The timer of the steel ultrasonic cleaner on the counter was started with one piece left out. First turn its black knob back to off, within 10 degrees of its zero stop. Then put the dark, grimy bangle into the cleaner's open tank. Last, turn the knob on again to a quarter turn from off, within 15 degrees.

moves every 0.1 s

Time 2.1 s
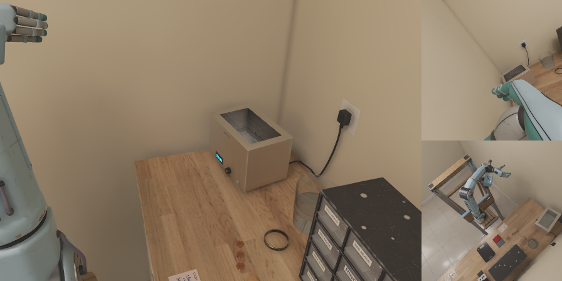C533 R386551455495533594599511502096t515488623i521606624m504606625r487607622l472604602e423510338

hold
Rm500498500
Ri498500500m500481499r500489501l500498501
Ri496500500m500456485r500458494l502476507
Ri495500500m502444462r502436467l506446496
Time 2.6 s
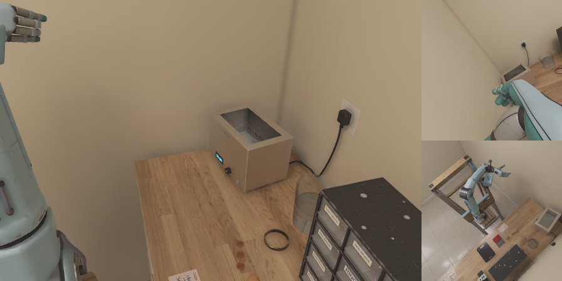C533 R386551455494533594599511502087t515488623i518605624m504575619r487580621l473591608e423510338

Ri496500500m502457456r503447447l507438468
Rm502480467r502475452l504460454
Rl502486464
Rm500498493r500500493
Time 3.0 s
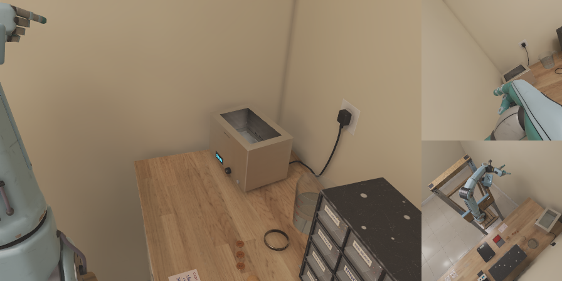C533 R386551455494533594599511502071t515488623i515605624m506543578r490540568l478538565e423510338

Ri500497501m500500495r500500497l501501493
R507500502497503501500t500503501i500492502
R518500505491507503500t500507501i500488501
R532504510485513506500t500510501i500488500l500500499
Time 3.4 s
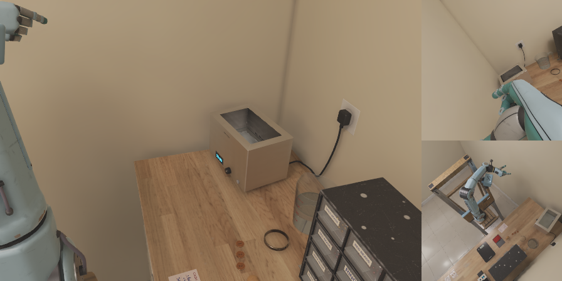C533 R389551456498538592599513497062t515492624i516595626m506544574r490540566l479539560e424510339

R545509513481518508500t500511501i500489500
R553518515480521510500t500511500i500490500
R557526516482522510500t500511500i500489500
R556535514486521510500t500511500i500489500
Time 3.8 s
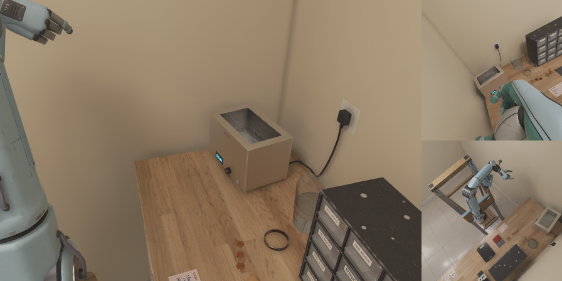C533 R407558460513557581593520471042t515506624i516582625m506544574r490540566l478539559e424511345

R555540513489521510500t500511500i500489500
R553545511493519509500t500511500i500495500
R551548510496518509500t500510500i500495500
R548551508498516508500t500501500i500499500
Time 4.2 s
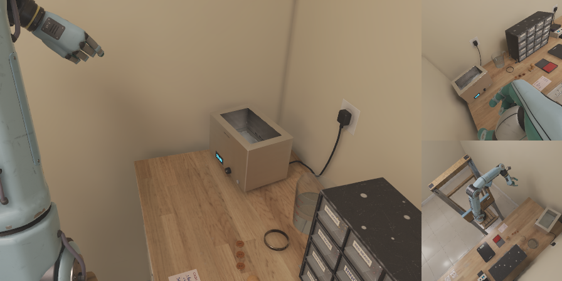C533 R425574464523565572582527450025t515518625i516574625m506544574r490540566l478539559e425513354

R546553507500516507500t501507499i501488498m500500499r500500499l501500499
R545555506501515506500t500499500i499499500m500500501r500500501l501500500
R544556506502514506500t500504500i499499500m500500501r500500501
R543557505503513506500t500508499i500494499m501500500r500501500
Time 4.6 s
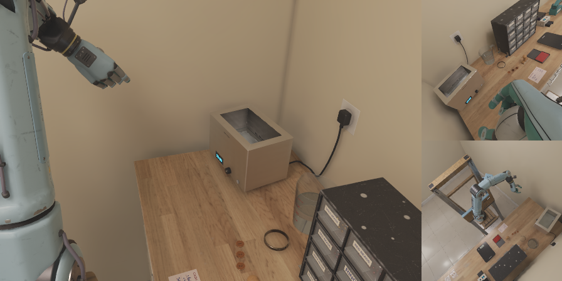C533 R440592466530566569571533437022t515520624i515571625m506543575r490540566l479539559e428515362

R542557505504512505500t501521495i502480494m500500497r500500497l500500498e505509526
R541558505505512505500t500501500i500502500m500501500r501500500l500499500
R540559504506511504500t499495501i499509502m500500501r500500501l500500501
R540559504506511504500m500500502
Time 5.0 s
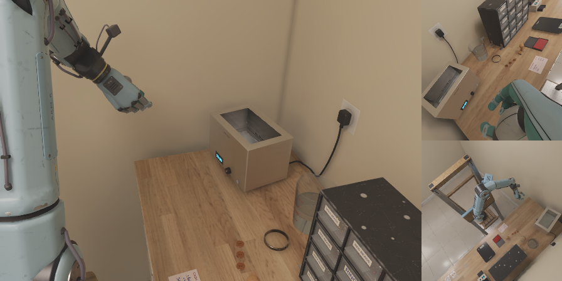C533 R454611468536564568560541431016t515525624i515569625m506544574r490540566l479539559e430518371

R540559504507510504500
R540559504507510504500
R540559504507510503500
R540560503507509503500e509523538
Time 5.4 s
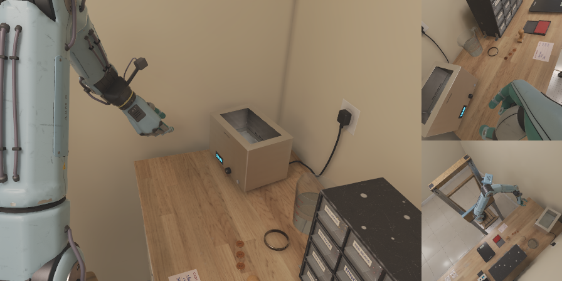C533 R468631469541560569550548428020t515523624i515571625m506544574r490540566l479539560e434524382

R540559504507508502500e508526539
R540559504507508502500e508528539
R540558504506507502500e510531540
R541558504506507502500e511534539
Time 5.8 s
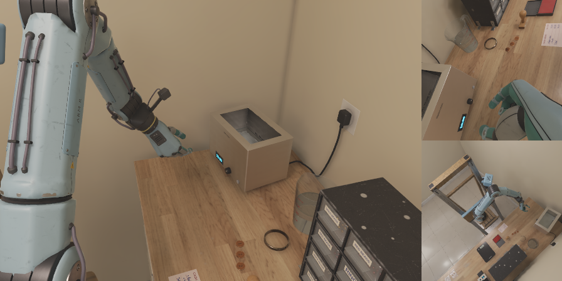C533 R482651471546556569542555428020t515523624i515571625m506544574r490540566l479539560e437533396

R542558504506507502500e512537539
R543557504506506502500
R543556505506505501500
R541551505505504501500
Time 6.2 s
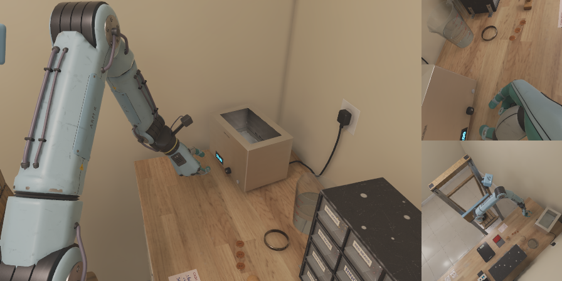C533 R496670473550552569536560429020t515523624i515571625m506544574r490540566l479539560e441546408

R536544505504504501500
R527531503
R515517501
hold
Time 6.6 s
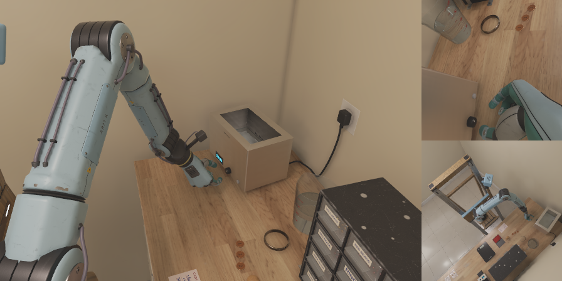C533 R505680474552550569533563430020t515523624i515571625m506544574r490540566l479539560e445556416

hold
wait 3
R499498498
R499497498
hold
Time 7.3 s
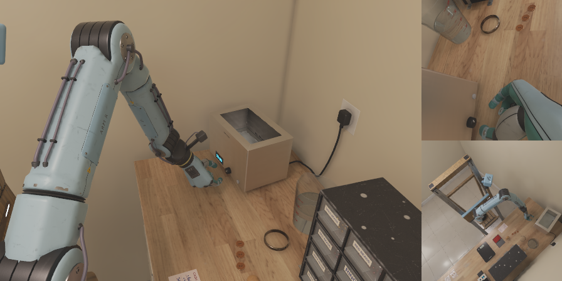C533 R505680474552550569533563430020t515523624i515571625m506544574r490540566l479539560e445556416

hold
hold
R501500501
R506506510
R513513520
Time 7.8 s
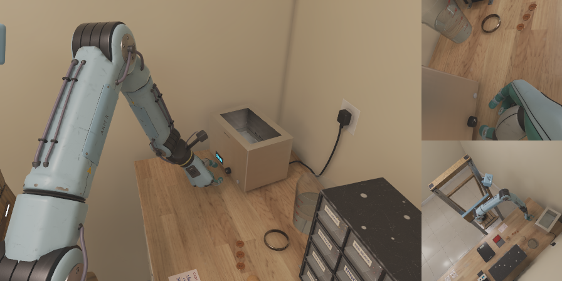C533 R506681475552550569533563430020t515523624i515571625m506544574r490540566l479539560e446557416

R518517526
R520518527
R517515523
R514512519
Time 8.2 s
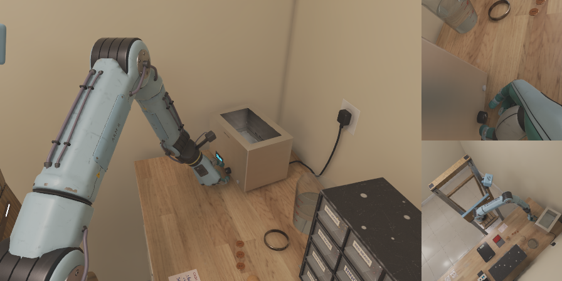C533 R512687484552550569533563429020t515523624i515571625m506544574r490540566l479539560e452565420

R508507511
R504503505
hold
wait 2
Rt500504500i500496500
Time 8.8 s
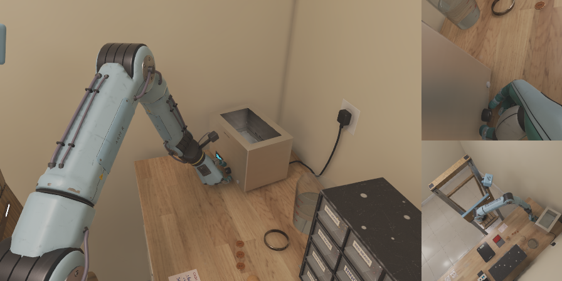C533 R514688486552550569533563430020t515523624i515571625m506544574r490540566l479539560e454568421

Rt500505500i500495500
Rt500505500i500495500
Rt500504500i500494500
Rt500504500i500495500
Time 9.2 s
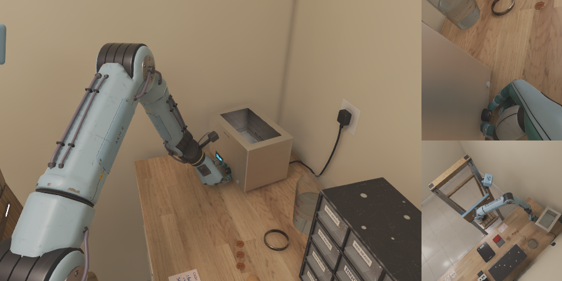C533 R513688486552550569533563430011t515528624i515565626m506543574r490540566l479539560e454568421

Rt500504500i500494500
Rt500504500i500499499
Rt501512496i502485495m500500499r500500499l500500498
Rt503526490i505472488m500500497r500500497
Rt505536482i508462480l501500497
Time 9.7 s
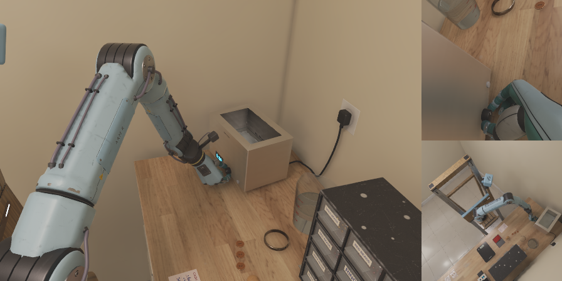C533 R513688486552550569533563430007t515531624i515563625m506544573r490540565l479539559e454568421

R500498499498500498500m500500497r500500497
R500498499494500496500t504535483m500500497r500500497l501501497
R500497500488501494500m500500497r500500497
R500497500484501492500m500500497r500500497l500500498
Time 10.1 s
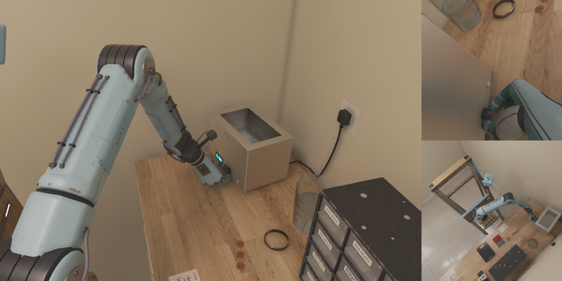C533 R513688486553552566535557426006t515532624i515562625m507544570r490540561l479540556e454570422

R499497501481500491500m500500497r500500497l500500498e496517509
R499497501480500490500
R499497501480500490500m500500497r500501497l500501498
R499497501480500490500
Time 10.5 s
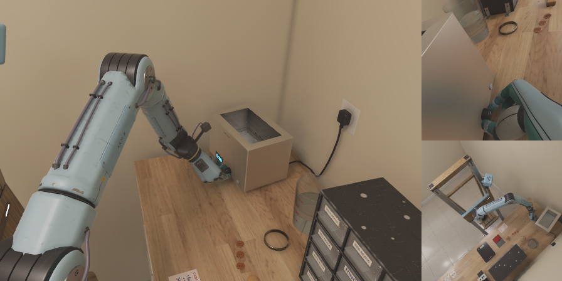C533 R513688487559560554540536416006t515532624i515563625m507544567r490540559l479540553e453576425

R499497501480500490500m500500497l500501498
R498497501480500489500
R498498501480500489500m500501498r500501499
R498498502480500489500
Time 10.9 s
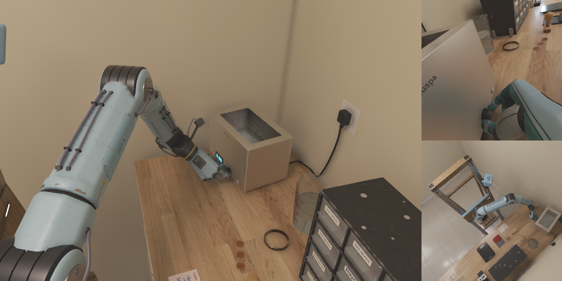C533 R513688487566564539542511410006t515532624i515562625m507544564r490541557l478541552e450585429

R498498502480500490500
R498498502480500490500r499501499l500501499
R498498502482500491500
R498498502484500492500
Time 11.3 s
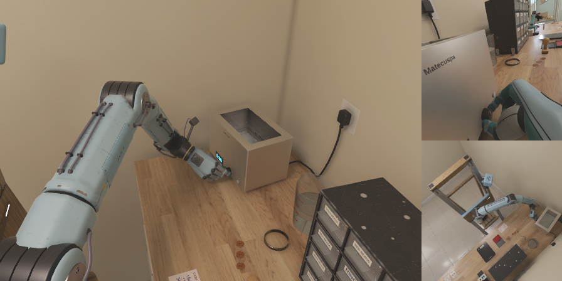C533 R513688487573564524542486410006t515532624i515563625m507545563r490542556l478542551e447595432

R499498501488500493500
hold
hold
hold
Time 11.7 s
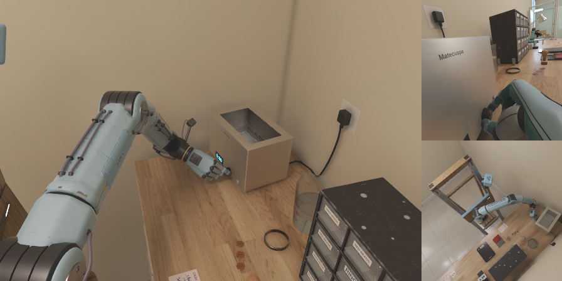C533 R513688487576562517541474412006t516533623i515563625m507545563r490542556l478542551e446601433

hold
Rt501518494i504479493
R498496499t499500500i500499500
R494492497502499501500t500499500i500501500
R489485494504500502500e491476497
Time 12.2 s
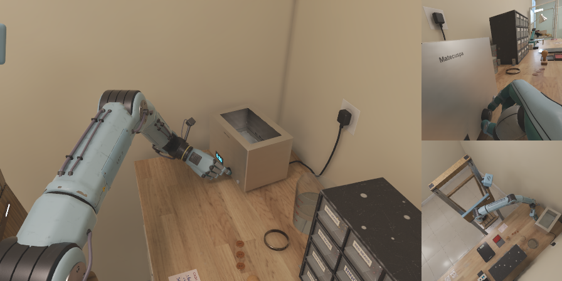C533 R512687487576562518541475412009t516531624i515566626m507545563r490542556l478542551e446600433

R482477484507501504500t501500499i500500499e491458493
R481470473510503506500t500499500i500501500e494441486
R490467458510506507500t500494501i500505500m500501503r500498503l500499501e502434481
R502469446509509507500t499491501i500508500m500500505r500498506l501497503
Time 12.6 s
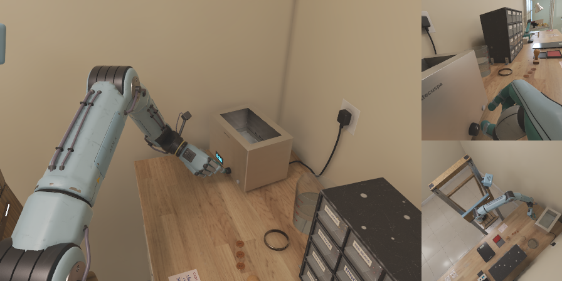C533 R507678478573564522539486409013t516528624i515568626m507545564r490541557l478542551e443584430

R513476437506510506500t499489501i500510500m500499504r500499505l500498504
R520482433504511505500t499488500i500511500m500498508r500500503l501499503
R522488432502510505500t500488500i500511500r500500502l500500502
R524491432502510504500t500488500i500511500r500500502l501499505e520467478
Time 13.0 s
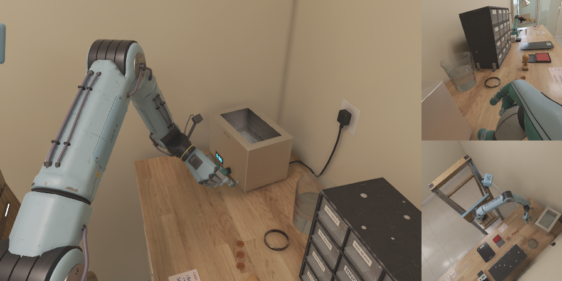C533 R513673456572568517529493405032t515515624i515581626m507543573r490541562l478540555e449567422

R525494433502510504500t500488500i500511500m499500502e519470478
R527496433502510504500t500488500i500511500r500500502e520474479
R528498433502510504500t500488500i500511500r500500502e523478479
R529501433502510504500t500491500i500508500r500500502e524481480
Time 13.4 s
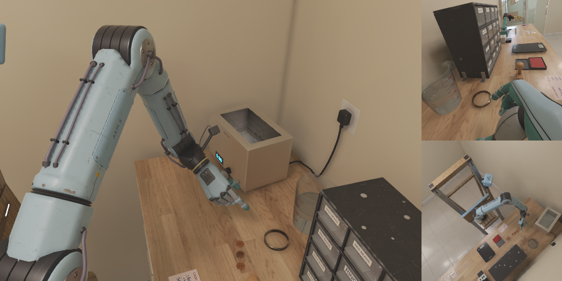C533 R522672434570570511519497402054t515500624i515595626m506543574r490541564l479539559e456558415

R530506436502509504500t500494500r500500502
R531511440502508504500
R527521457502506503500
R521528475
